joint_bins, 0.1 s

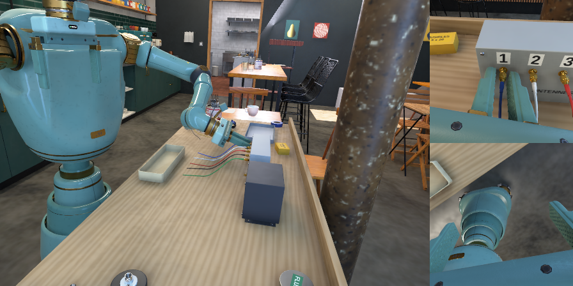R joints 125 53 -92 119 -109 124 -156, 385 -223 1161, 0 0 -100, 0 -100 0, 110. L joints 77 39 -102 100 30 -101 -52, 611 259 921, 85 38 -37, 32 -92 -21, 16. Torso joints 330. Base. Camera 947 -591 1255, -45 82 -35, 87 50 5

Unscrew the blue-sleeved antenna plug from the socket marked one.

128 128 128 128 128 128 128 255 128 117 123 116 138 106 106 36 128 128 128 128
